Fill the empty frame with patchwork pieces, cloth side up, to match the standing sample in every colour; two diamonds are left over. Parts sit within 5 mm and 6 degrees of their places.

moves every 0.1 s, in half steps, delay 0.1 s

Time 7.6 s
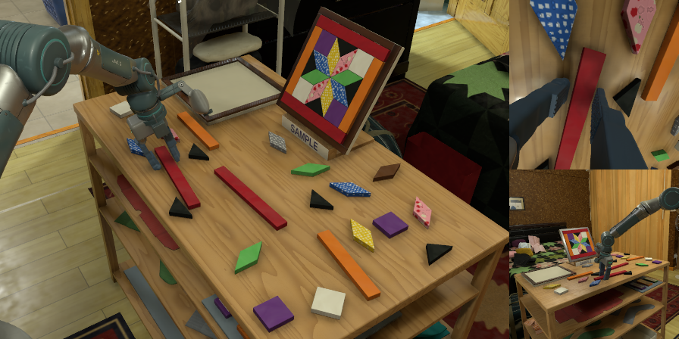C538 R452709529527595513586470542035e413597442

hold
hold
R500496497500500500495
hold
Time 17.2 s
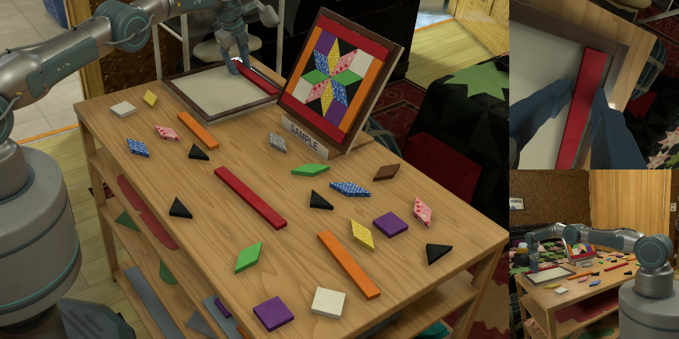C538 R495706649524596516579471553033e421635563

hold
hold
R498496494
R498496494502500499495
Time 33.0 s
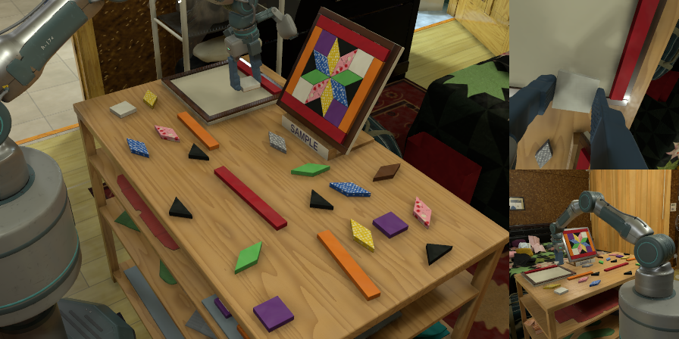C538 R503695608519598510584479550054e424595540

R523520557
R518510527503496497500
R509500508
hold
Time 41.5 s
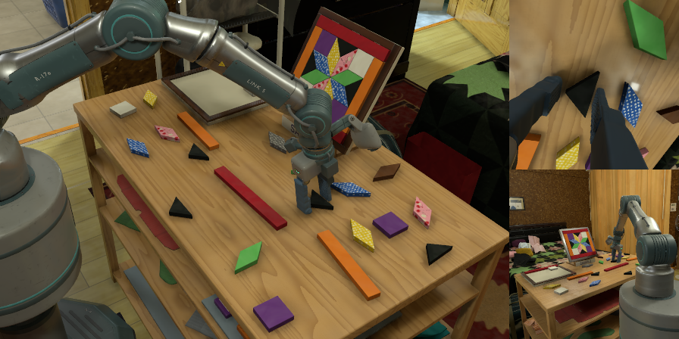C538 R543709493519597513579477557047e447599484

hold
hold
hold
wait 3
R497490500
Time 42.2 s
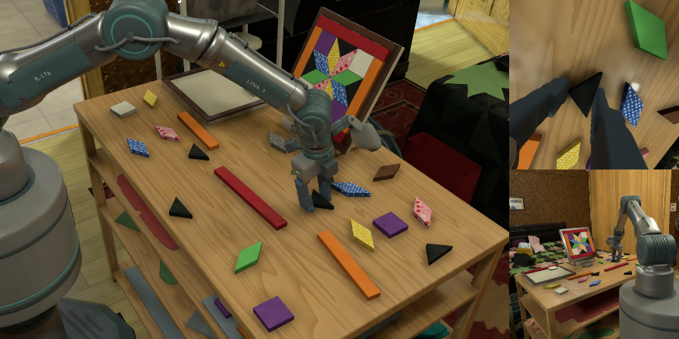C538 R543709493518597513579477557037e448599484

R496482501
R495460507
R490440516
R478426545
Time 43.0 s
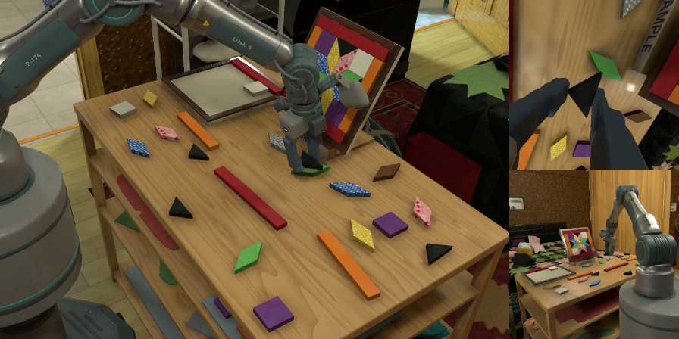C538 R535691511519597513579477557037e439587491

R448492620
R448496620
R447498618
R447496618
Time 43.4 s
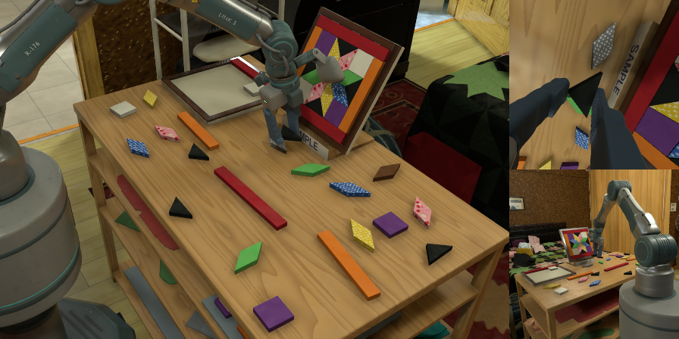C538 R524690536519597513579477557037e432582503

R447496618500500500500
R447498618
R447498618
R448498620
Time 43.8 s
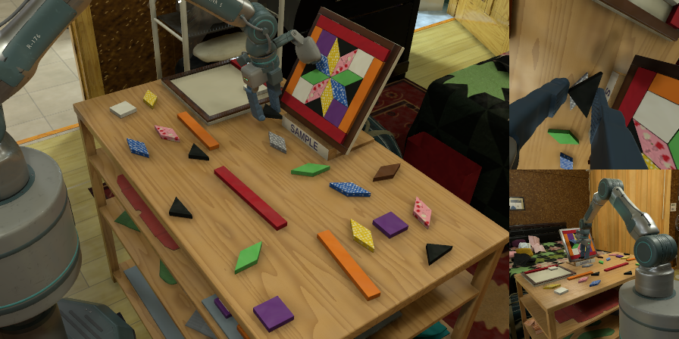C538 R513691561519597512579477557037e427581515

R451496620
R455498622
R458500622
R463506625
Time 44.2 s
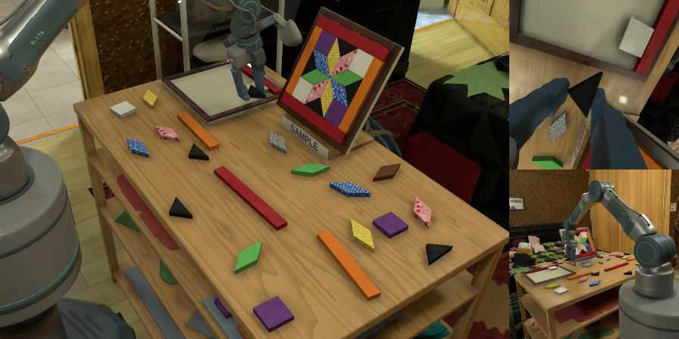C538 R504691587519597512579477557037e423584528

R469512625
R477522626
R484528625502502499500
R496530617
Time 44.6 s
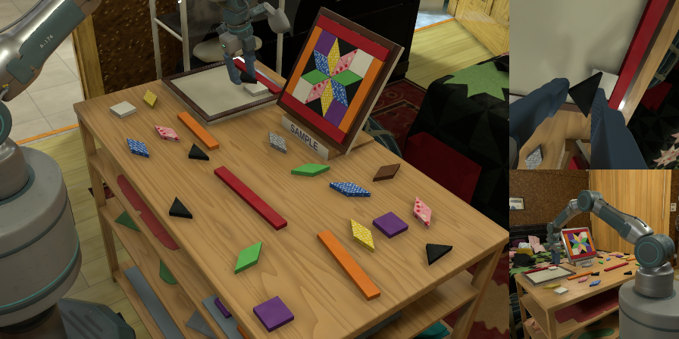C538 R498694614519598512579478557037e422595542

R501526602
R504518568
R502508536
R502498511
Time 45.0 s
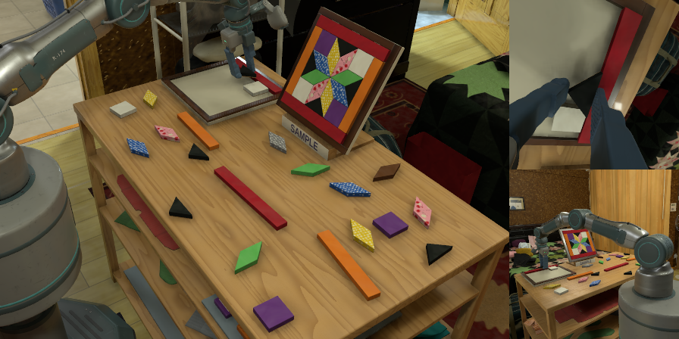C538 R499700633519597512580477556037e424616555

hold
hold
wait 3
R499498496
R498498494
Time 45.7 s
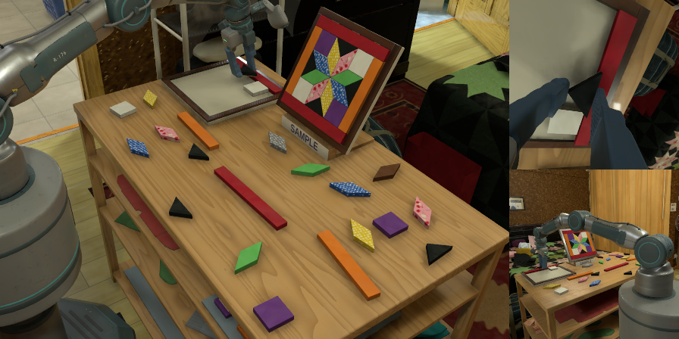C538 R499700634519597513580477556037e424619556

hold
hold
hold
R499500498
R500502497
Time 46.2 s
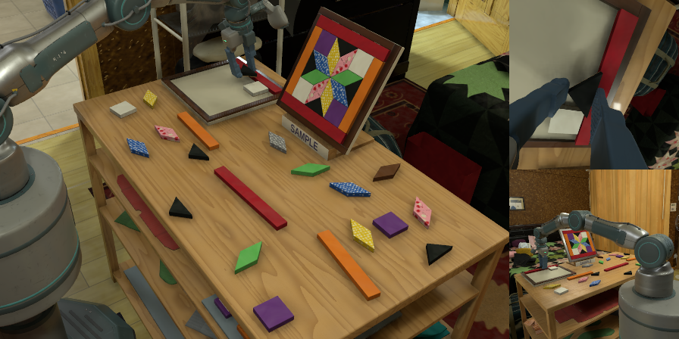C538 R499700634519597513580477556037e424618556

R499506496
R499510496
R497514497
R499514498
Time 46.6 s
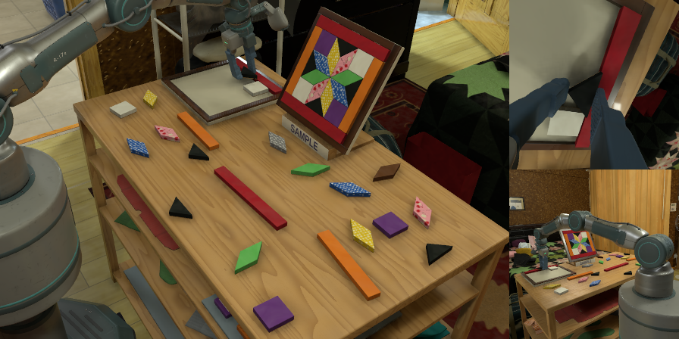C538 R499702633519597513580477556037e424619556

R499510498
R500504497
hold
R500498497498500501500
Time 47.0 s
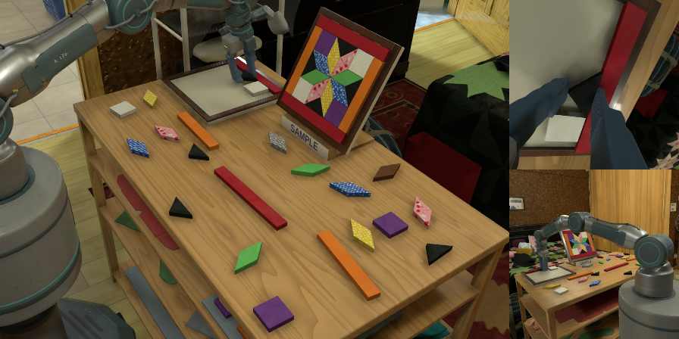C538 R499704634519597513579477556037e425620556

hold
R499498498500500500510
R499500498502500499505
hold
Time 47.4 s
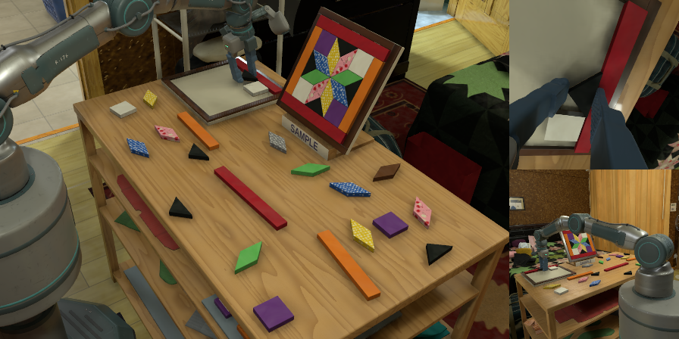C538 R500704634519597512580478556037e425622556

hold
hold
hold
R497494497
R497488497
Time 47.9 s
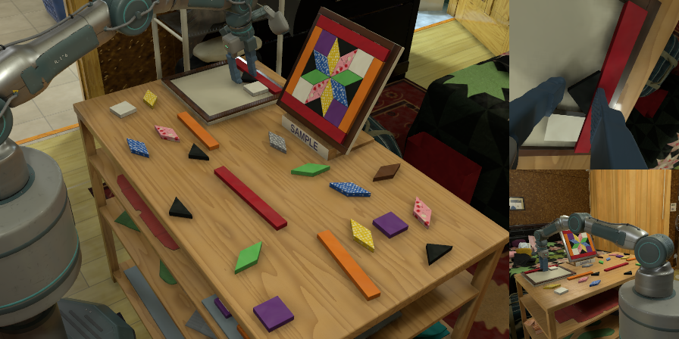C538 R500704634519597513579477556042e425621556

R496470495
R492458488500500500504
R481454469500504500500
R470460447500508500500
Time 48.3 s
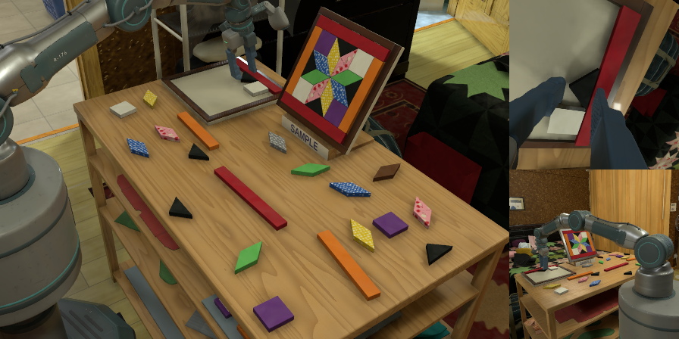C538 R499700633519597513579477556042e424617555

R454472420500512500500
R446488404498514501500
R442496397498514501500
R439500397498514501500
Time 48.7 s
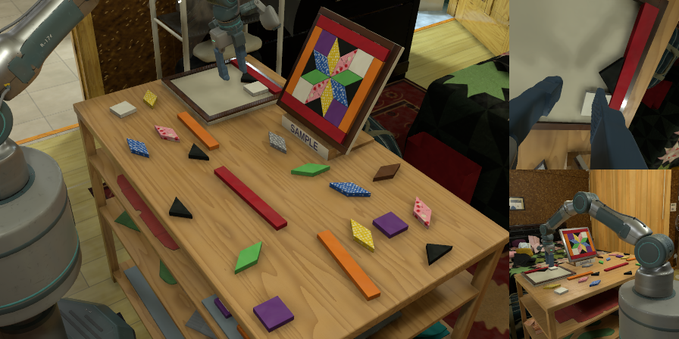C538 R491694618520597512584477550046e418594546

R439502397498514501500
R441504395498514501500
R441506395498514501500
R440508398498514501500
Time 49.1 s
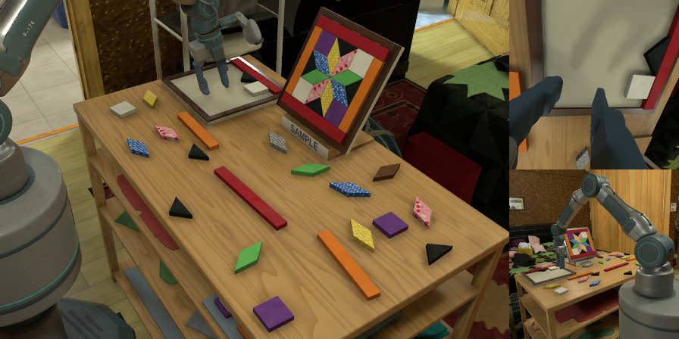C538 R478695596521597510588476541046e410577534

R447508408498514501500
R456506422497512503500
R470504447
R483502472498504501500
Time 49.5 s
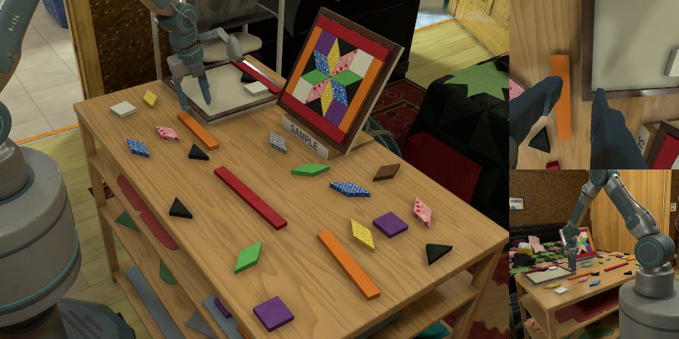C538 R467697577522597508592477532046e403568525

R494500490
R497498497
hold
hold
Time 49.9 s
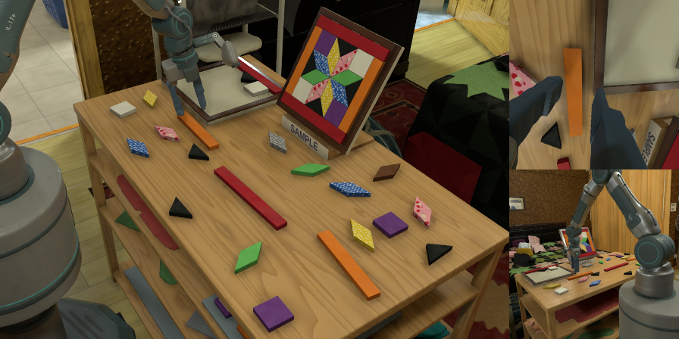C538 R465697573522597507593477530046e402566523

hold
hold
hold
R498498501
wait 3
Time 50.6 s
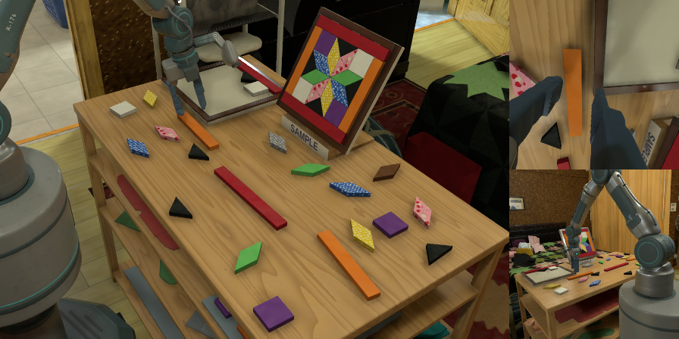C538 R465698573521597507593477530046e402567524

B500498500
B498492500
B496483500
B494473500
B493464499
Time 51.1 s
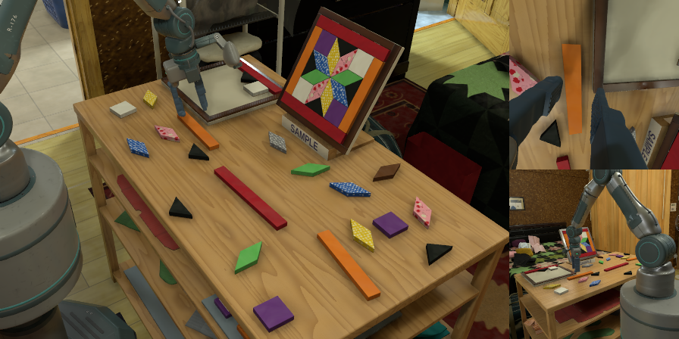C538 R467698571522597507592477530046e404566521

B491456499
B489448499
B488442499
B487438499
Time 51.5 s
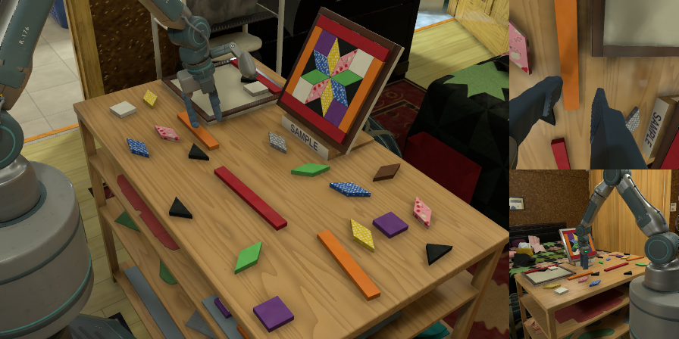C538 R478698556522597507593477530046e415566506

B486434499
B485431499
B485430499
B485431499
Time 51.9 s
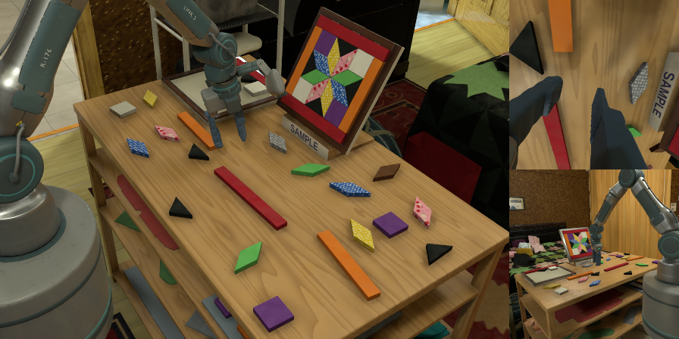C538 R495698533522597507593477530046e432566483

B486433499
B487435499
B487440500
B488445500
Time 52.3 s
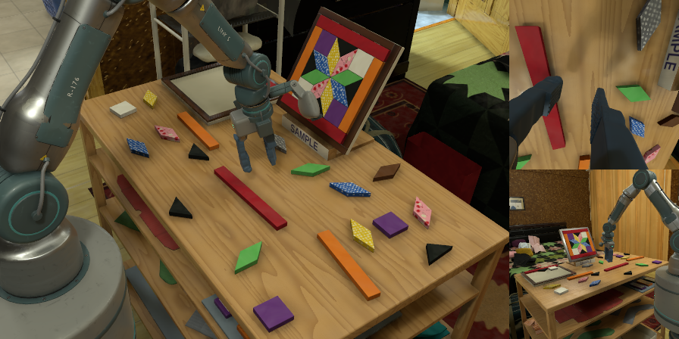C538 R513697509521597507593477530046e450567460

B490452499
B492460499
B493469500
B495477500
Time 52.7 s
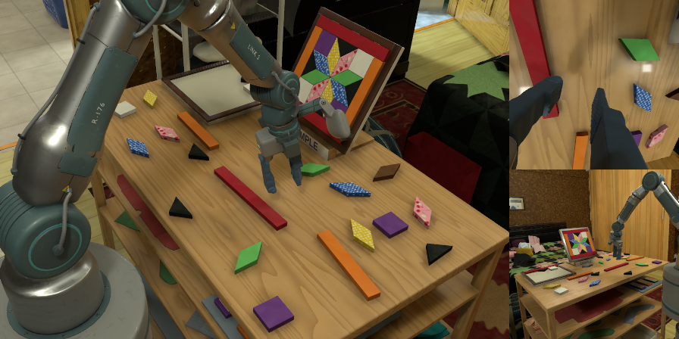C538 R526698492521597507593478530046e463567443

B497487500
hold
hold
hold
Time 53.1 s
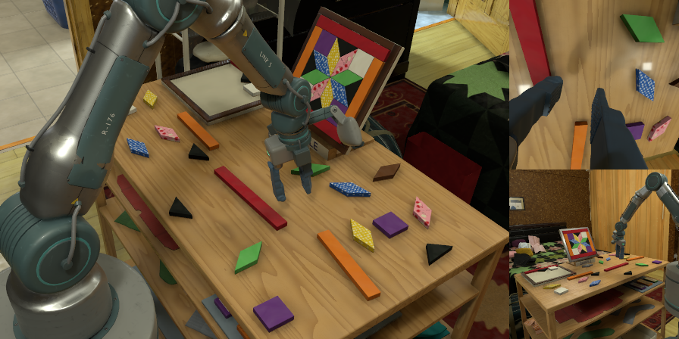C538 R530698486521597507593478530046e466567437

hold
R499494498
R499490498
R503484500
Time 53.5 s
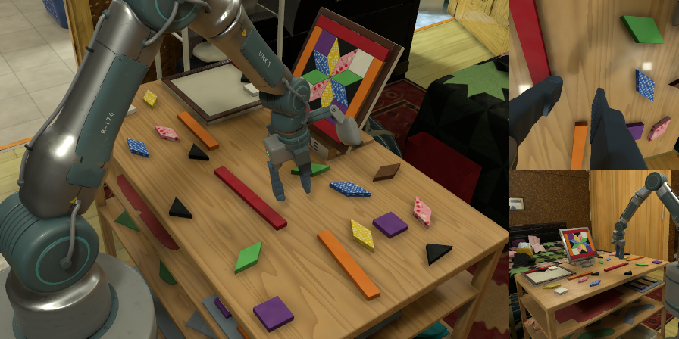C538 R530697487521597507593477530046e466566437

R513480499500504500500
R540482497500512500500
R570490495500520500500
R598496494500526500500
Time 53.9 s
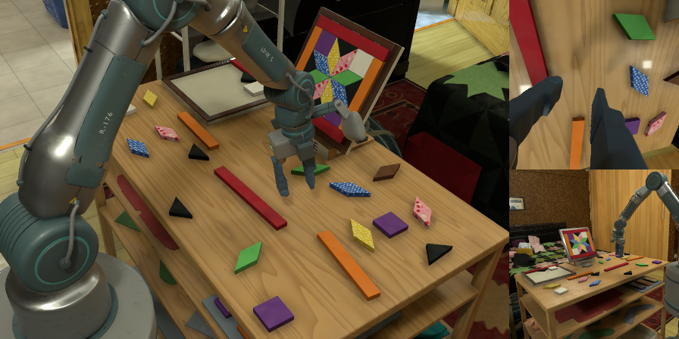C538 R533694487522597506594477526046e467566437

R614498494500530500500
R621498493502532499500
R621498493500532497500
R621504493500532497500
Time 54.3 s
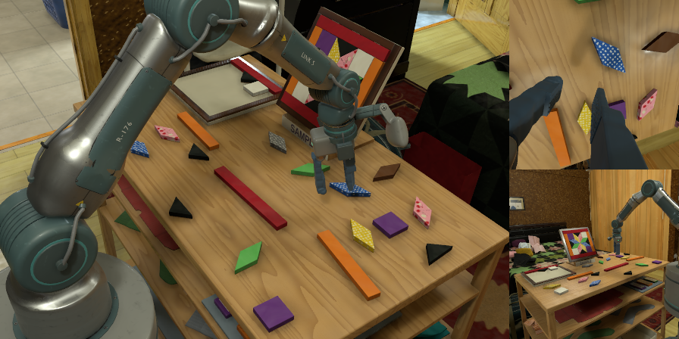C538 R557694486522598502597478506046e479576439

R622510494500532497500
R624516493500532497500
R621518493500532497500
R610518495500530497500
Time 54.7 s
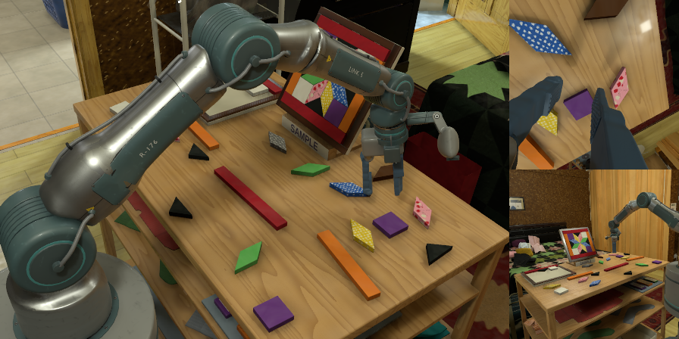C538 R583696484521598496596478483046e495593442

R595516497499526496500
R564510497499516496500
R531504496500508497500
R508498501
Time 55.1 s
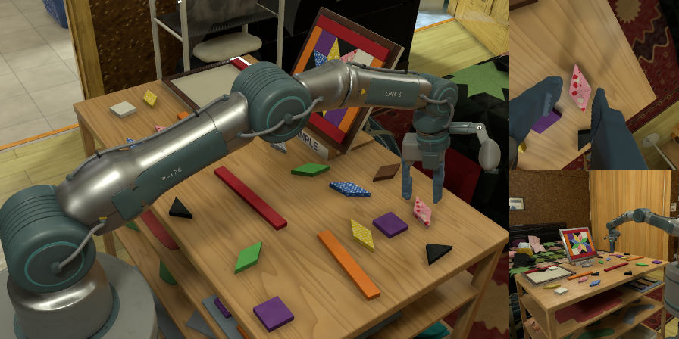C538 R603701483521598492591478465046e508617444

hold
R497498500499500498500
hold
hold
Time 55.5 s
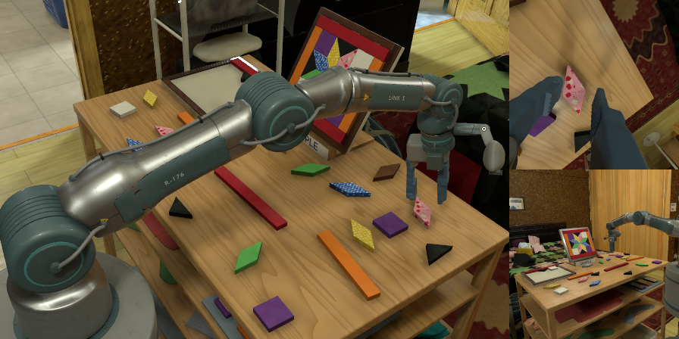C538 R605701483521597492591477464046e508620444

hold
hold
R494496500
hold
hold
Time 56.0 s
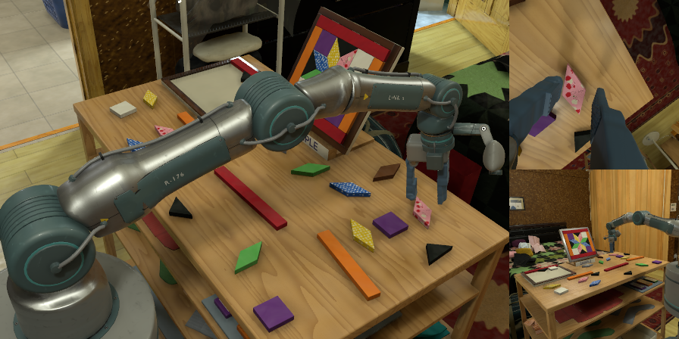C538 R605701483521597492591477464046e508620444

hold
R496498498
R494502500500498500500
R493508501500496500500
R493514501500496500500
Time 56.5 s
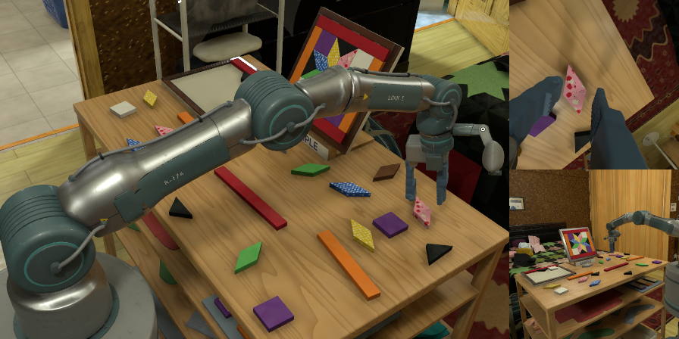C538 R604701483521597492591477465046e508619444

R494522500
R494526500500498500500
R494524500
R496518498
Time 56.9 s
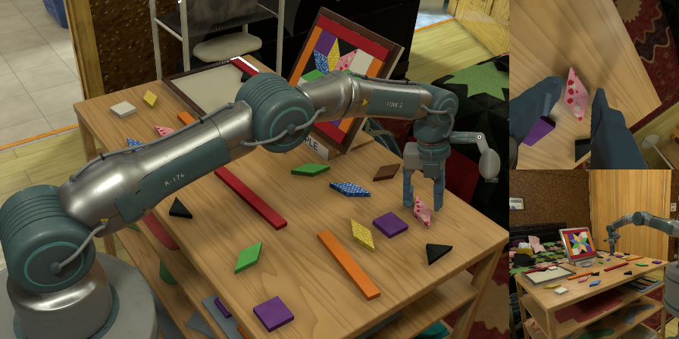C538 R604707483521597492592477467046e508621444

R497510500
R497504500
hold
R494496500502500499488
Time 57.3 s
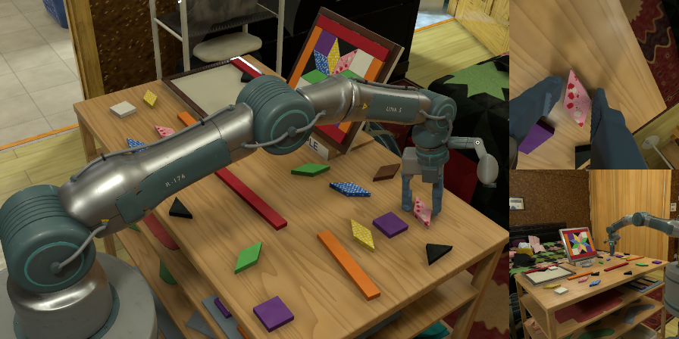C538 R604709483521597492592477467046e509622444

hold
hold
hold
hold
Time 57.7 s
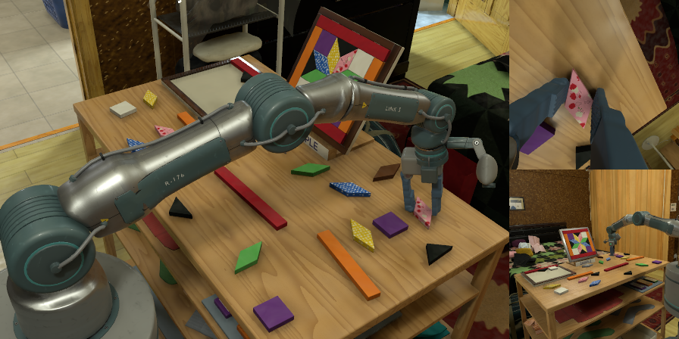C538 R603709483522597493592477467038e508621444

R497496500500500500496
hold
hold
hold
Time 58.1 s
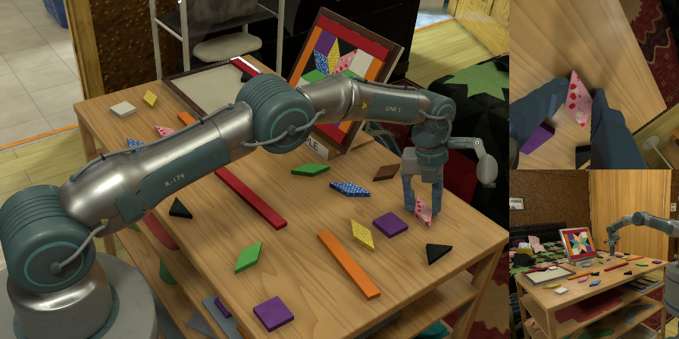C538 R604709484521597493592477467038e509621444

R496490498
R496482498
R492462497499498498500
R479444494499496498500
R450434485500490500500
